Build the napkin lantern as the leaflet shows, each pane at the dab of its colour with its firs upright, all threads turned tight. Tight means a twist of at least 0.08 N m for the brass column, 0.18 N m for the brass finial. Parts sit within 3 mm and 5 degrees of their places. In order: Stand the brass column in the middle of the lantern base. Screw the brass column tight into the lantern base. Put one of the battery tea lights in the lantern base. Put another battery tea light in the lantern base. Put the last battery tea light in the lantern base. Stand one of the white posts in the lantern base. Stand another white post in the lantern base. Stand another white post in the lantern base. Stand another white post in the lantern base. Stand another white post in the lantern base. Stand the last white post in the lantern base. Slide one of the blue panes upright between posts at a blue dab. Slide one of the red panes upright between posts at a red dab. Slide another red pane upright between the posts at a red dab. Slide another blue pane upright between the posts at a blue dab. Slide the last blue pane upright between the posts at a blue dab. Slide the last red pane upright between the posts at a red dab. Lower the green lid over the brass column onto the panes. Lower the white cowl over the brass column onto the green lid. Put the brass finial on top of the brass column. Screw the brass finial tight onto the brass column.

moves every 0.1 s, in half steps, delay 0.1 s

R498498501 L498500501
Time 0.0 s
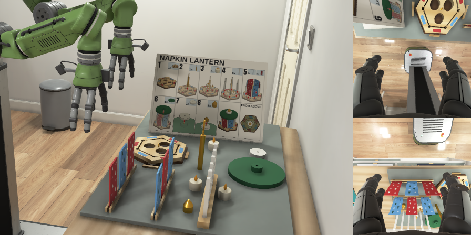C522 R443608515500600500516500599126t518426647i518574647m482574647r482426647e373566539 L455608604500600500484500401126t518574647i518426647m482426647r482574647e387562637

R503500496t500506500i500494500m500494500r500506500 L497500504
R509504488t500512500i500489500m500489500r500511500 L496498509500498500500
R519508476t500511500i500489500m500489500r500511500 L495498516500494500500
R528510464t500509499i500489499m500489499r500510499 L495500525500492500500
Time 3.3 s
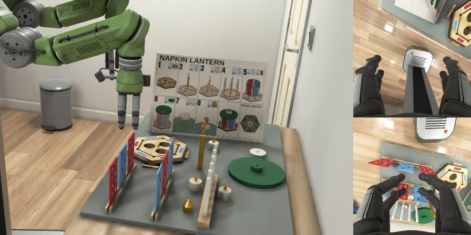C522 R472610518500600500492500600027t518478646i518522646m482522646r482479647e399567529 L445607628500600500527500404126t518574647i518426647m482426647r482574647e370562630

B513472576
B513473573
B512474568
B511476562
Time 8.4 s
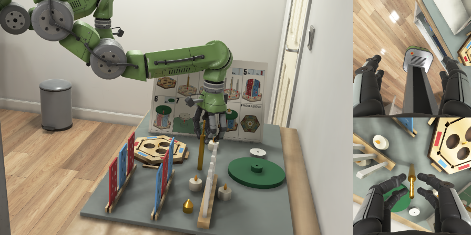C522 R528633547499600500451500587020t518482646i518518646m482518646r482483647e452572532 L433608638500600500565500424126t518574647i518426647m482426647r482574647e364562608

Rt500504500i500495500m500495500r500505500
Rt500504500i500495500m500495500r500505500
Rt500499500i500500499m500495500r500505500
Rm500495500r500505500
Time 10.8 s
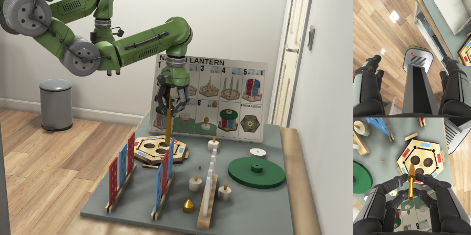C522 R497621571501600499411501546010t518487646i518513645m482506646r482495646e431571532 L433608638500600500565500424126t518574647i518426647m482426647r482574647e364562608

R466500524500484502500
R482500511502492502500
R492504503
R498506500
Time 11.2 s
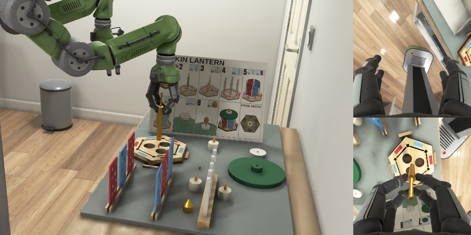C522 R492621574500600500408500538010t518487646i518513645m482506646r482495646e429571532 L433608638500600500565500424126t518574647i518426647m482426647r482574647e364562608

R500506500
R500504498
R498504498
hold
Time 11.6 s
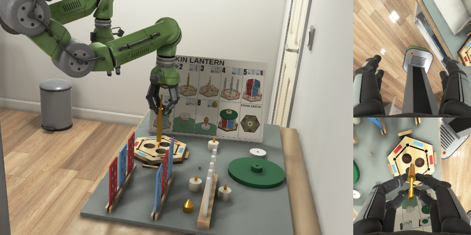C522 R492622574500600500408500538010t518487646i518513645m482506646r482495646e429572532 L433608638500600500565500424126t518574647i518426647m482426647r482574647e364562608

R498502498
hold
hold
hold
hold
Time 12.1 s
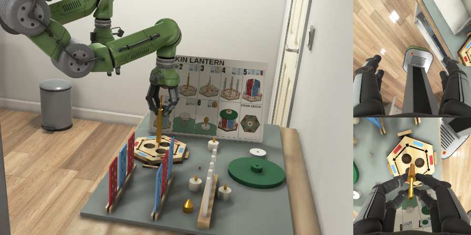C522 R492623574500600500408500538010t518487646i518513645m482506646r482495646e429572531 L433608638500600500565500424126t518574647i518426647m482426647r482574647e364562608

hold
R500502498
R500506498
R500508498
R498508500
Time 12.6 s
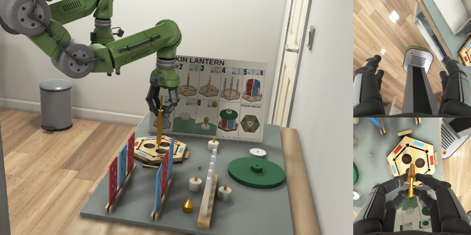C522 R492624574500600500408500538010t518487646i518513645m482506646r482495646e429573531 L433608638500600500565500424126t518574647i518426647m482426647r482574647e364562608

R498508500
R498510500
R498510498
hold
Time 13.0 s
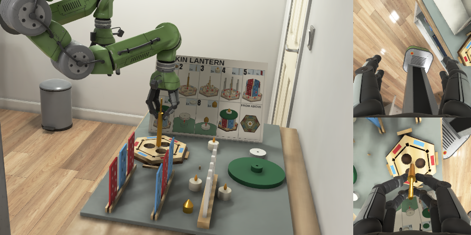C522 R492626574500600500408500538010t518487646i518513645m482506646r482495646e429573531 L433608638500600500565500424126t518574647i518426647m482426647r482574647e364562608

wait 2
R500502498
R498504498
R498504498
hold
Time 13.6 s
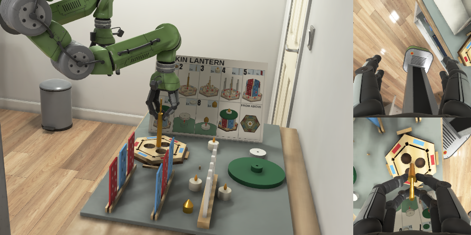C522 R492627574500600500408500538010t518487646i518513646m482506646r482495646e429574531 L433608638500600500565500424126t518574647i518426647m482426647r482574647e364562608

hold
R502502498500524500500
R505500495500552500500e502500502
R506500491500580500500
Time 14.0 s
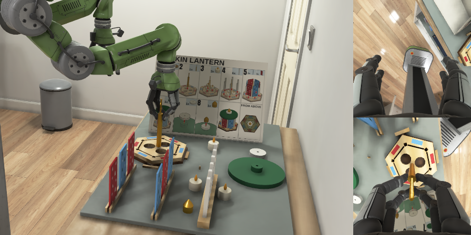C522 R493627574500600500416500554010t518487646i518513646m482506646r482495646e429574532 L433608638500600500565500424126t518574647i518426647m482426647r482574647e364562608

R508500486500600500500
R505502485500612500500
R503502483500616500500
R499500482500616500500
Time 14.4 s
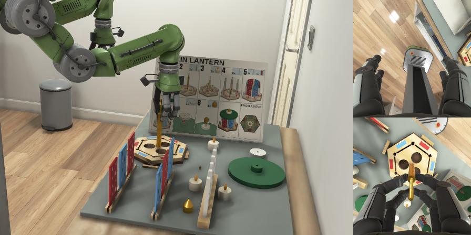C522 R495627571500600500470500595010t518486646i518512645m482506646r482495646e430575532 L433608638500600500565500424126t518574647i518426647m482426647r482574647e364562608

R495502483500616500500
R491502483502618500500
R487500484500618500500
R484502489500618500500
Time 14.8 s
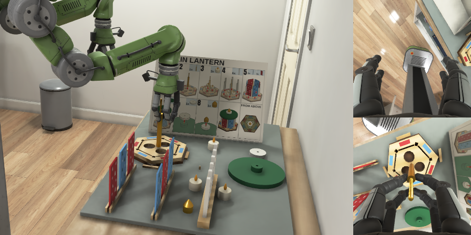C522 R494627567500600500563500578010t518486646i518512645m482506646r482495646e428579530 L433608638500600500565500424126t518574647i518426647m482426647r482574647e364562608

R482502493500614500500
R481500497500604500500
R482500499500594500500
R486502502500572500500
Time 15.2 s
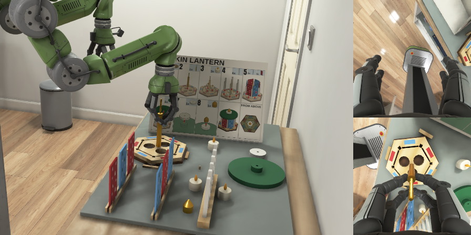C522 R491627565500600500598500519010t518486646i518512645m482506646r482495646e426581529 L433608638500600500565500424126t518574647i518426647m482426647r482574647e364562608

R491502504500550500500
R494500503500526500500
hold
hold
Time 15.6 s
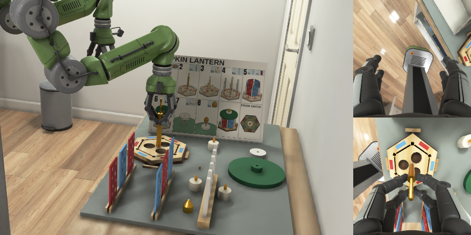C522 R490627565500600500599500487010t518486646i518512645m482506646r482495646e425582528 L433608638500600500565500424126t518574647i518426647m482426647r482574647e364562608

Rt501510496i499486494m500485493r500515492
R498498502t500504499i500495499m500495498r500505498
Rt500499500i500501500m500501500r500499500
Rt500499500i500501500m500501500r500499500
Rt500498500i500501500m500502500r500499500
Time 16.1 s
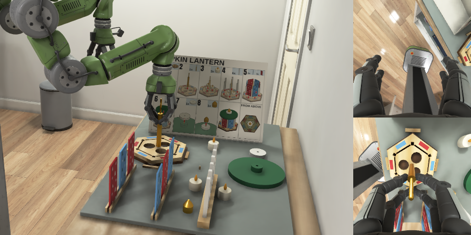C522 R490627565500600500599500487013t518485646i518514646m482507646r482494646e425582528 L433608638500600500565500424126t518574647i518426647m482426647r482574647e364562608

R500500502500496500500t500498500i500502500m500502500r500498500
R502498502500476500500t500494500i500505500m500507500r500493500
R506498499500452500500t500492500i500509500m500513500r500485500
R510498500500424500500t500494500i500507500m500512500
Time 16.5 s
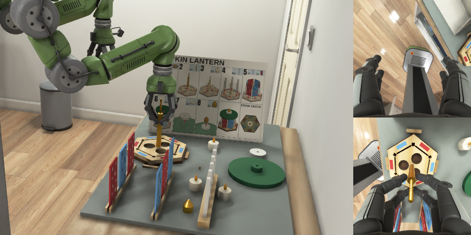C522 R490627566500600500600500499021t518480646i518517646m482512646r482490646e426582529 L433608638500600500565500424126t518574647i518426647m482426647r482574647e364562608

R513498504500404500500t500499500i500503500
R513500506500394500500
R512500508500388500500m500502500
R510498512502388498500r500499500
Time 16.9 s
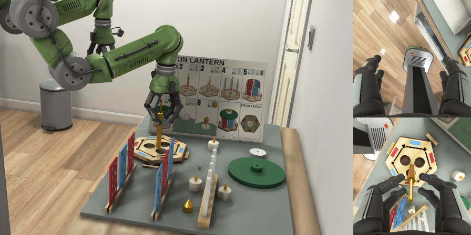C522 R493627567499600500576501565028t518478646i518522646m482522646r482478647e428580530 L433608638500600500565500424126t518574647i518426647m482426647r482574647e364562608

R507498515502388500500
R502498514500388500500
R499498516500388500500
R495498517500388500500
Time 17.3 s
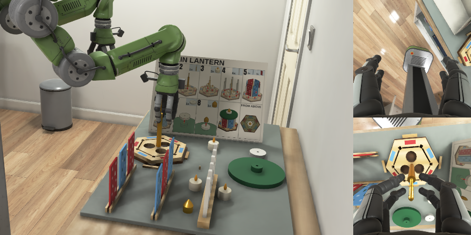C522 R495627570500600500502500600028t518478647i518522646m482523646r482478647e430577532 L433608638500600500565500424126t518574647i518426647m482426647r482574647e364562608

R493498516500388500500
R490498512502388500500
R486498511502388500500
R483500507500386500500
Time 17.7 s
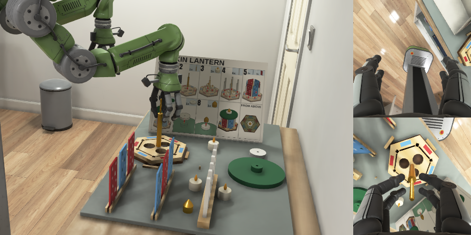C522 R493626573499600500427499568028t518478647i518522646m482523646r482478647e429575532 L433608638500600500565500424126t518574647i518426647m482426647r482574647e364562608

R483500505500388498500
R480498502500388500500
R482498499500388500500
R483500495500388500500
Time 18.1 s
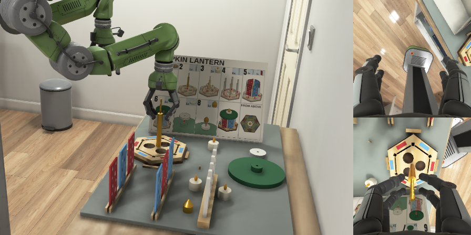C522 R490626574500600500400500491028t518478647i518522646m482523646r482478647e427573530 L433608638500600500565500424126t518574647i518426647m482426647r482574647e364562608

R484500491500388500500
R486498488502388500500
R487498486500388500500
R491498483500388500500
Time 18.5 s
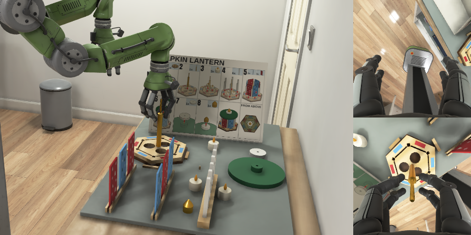C522 R487627573500600500440500420028t518478647i518522646m482523646r482478647e424570528 L433608638500600500565500424126t518574647i518426647m482426647r482574647e364562608

R493500483500388500500
R497500482500388500500
R501498484500388500500
R503498485500398500500
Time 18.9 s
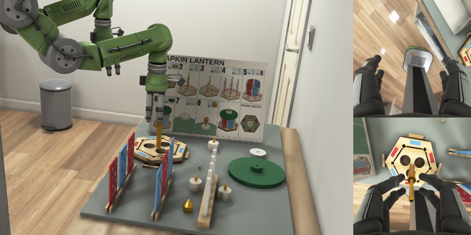C522 R486627570500600500510500400028t518478647i518522646m482523646r482478647e422568527 L433608638500600500565500424126t518574647i518426647m482426647r482574647e364562608

R506500487500410500500
R506500491500430500500
R503500493500452500500
R501500496500476500500
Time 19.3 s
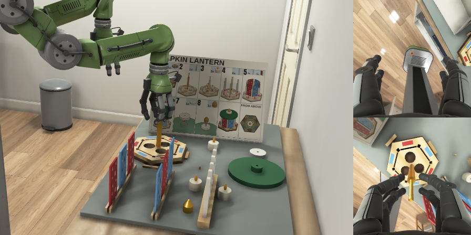C522 R487627567500600500572500431028t518478647i518522646m482523646r482478647e422565527 L433608638500600500565500424126t518574647i518426647m482426647r482574647e364562608

R500498498500492500500
Re498472498
hold
hold
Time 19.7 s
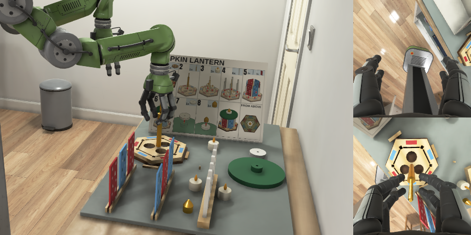C522 R487627567500600500577500436028t518478647i518522646m482523646r482478647e422563527 L433608638500600500565500424126t518574647i518426647m482426647r482574647e364562608

R498500500t501503500i500498500m500498500r500503500
R498502502t501508500i500493500m500492500r500508500
Rt500503500i500498500m500497500r500503500e498486498
Rt500505498i500493498m500493498r500508498
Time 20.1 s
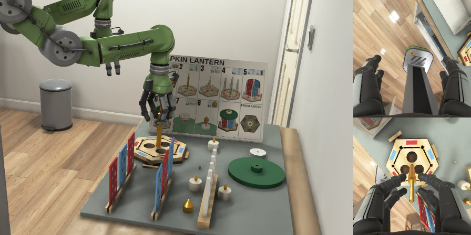C522 R487627567500600500577500436019t519483647i518518646m482518646r482482647e422563527 L433608638500600500565500424126t518574647i518426647m482426647r482574647e364562608

Rt500502500i500499500m500498500r500502500
Rt500504501i500497501m500496501r500504501
Ri500498501r500503501
R500498498500504500500t500499500i500496500m500496500
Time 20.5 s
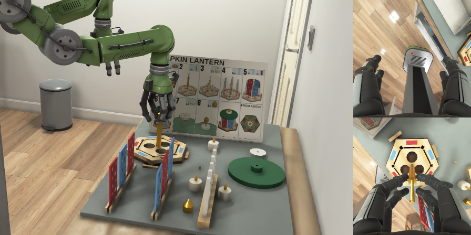C522 R487627567500600500577500436014t519486647i518516647m482515647r482486647e422562527 L433608638500600500565500424126t518574647i518426647m482426647r482574647e364562608

R496500501500524500500t500503499i500497499m500497499r500504499
R495500505500548500500t500509496i500490496m500490495r500510495
R492500510500576500500t500511496i500490496m500489495r500511495
R492498512500596498500i500490496
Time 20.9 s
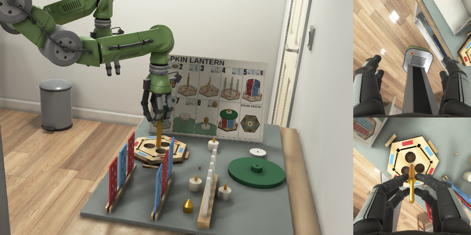C522 R486627568500600500551500414011t518487646i518514646m482507644r482494644e422564527 L433608638500600500565500424126t518574647i518426647m482426647r482574647e364562608

R495498515500608498500t500510496i500488495m500493497r500507497e502510502
R497498517500612500500t500511495i500486494m500492496r500508496e507506505
R501498516500612500500t500512495i500483493m500490496r500510496
R503498516502612500500t500514494i500481491m500488494r500512494
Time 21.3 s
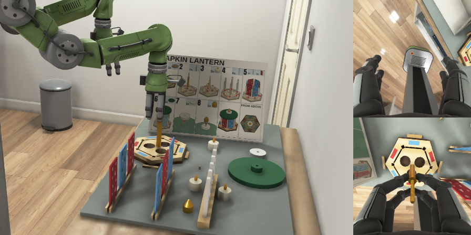C522 R486627571500600500482500402010t518488646i518514646m482506643r482495643e422566527 L433608638500600500565500424126t518574647i518426647m482426647r482574647e364562608

R506498513502614500500i500479491m500487494r500513494
R510498512500614500500t500514494
R512498510500614500500
R514498508500612500500
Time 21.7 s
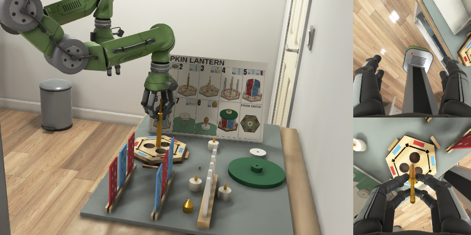C522 R488627574500600500409500458010t518488646i518514646m482506643r482495644e426570530 L433608638500600500565500424126t518574647i518426647m482426647r482574647e364562608

R515498503500612500500
R516498499500614500500t500513494i500481491m500488494r500512494
R515498495500614500500
R515498493500612500500i500482492m500489495r500511495
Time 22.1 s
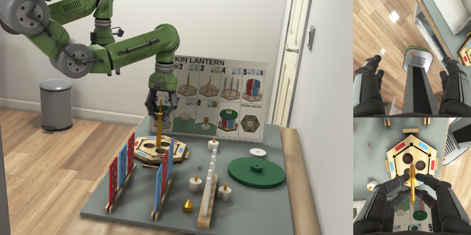C522 R492627574500600500408500540010t518488646i518514646m482506643r482495644e429573531 L433608638500600500565500424126t518574647i518426647m482426647r482574647e364562608

R513498492500612500500
R510500488500614500500
R507500484500614498500
R505500483500612500500
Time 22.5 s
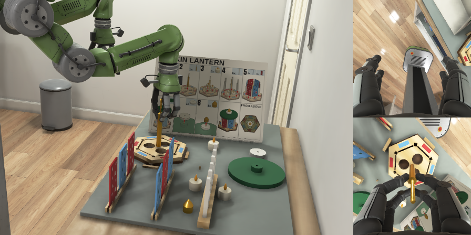C522 R494627571500600500469500595010t519488646i518514646m482506644r482495644e429576531 L433608638500600500565500424126t518574647i518426647m482426647r482574647e364562608

R501498484500612500500
R499498484498612500500
R495500485500612500500t500512495m500490495r500510495e491506494
R491500485500614500500
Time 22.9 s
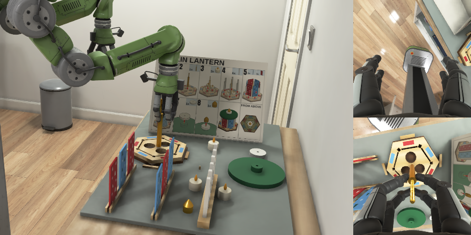C522 R494627568500600500550500587010t518488646i518514646m482506644r482495644e428578530 L433608638500600500565500424126t518574647i518426647m482426647r482574647e364562608

R487500486500614500500
R486500488500612500500
R484500493500602500500
R485500495500590500500
